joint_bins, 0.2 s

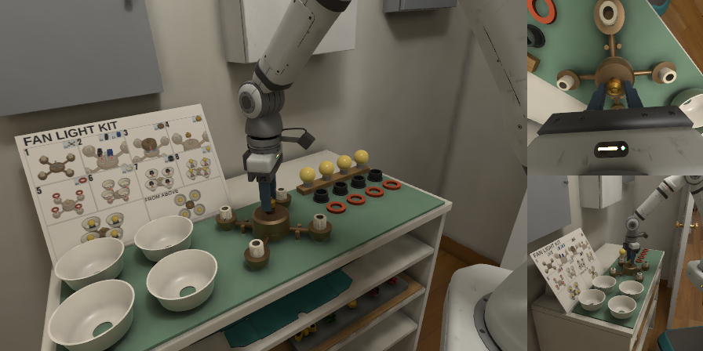R joints 13 25 114 0 41 -28, 524 -106 94, 0 -1 -100, -27 96 -1, 34. Torso joints 491. Base. Camera 216 378 429, 49 -76 -43, -85 -52 -7

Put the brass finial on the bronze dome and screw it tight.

128 128 128 128 127 40 79 128 128 128 128
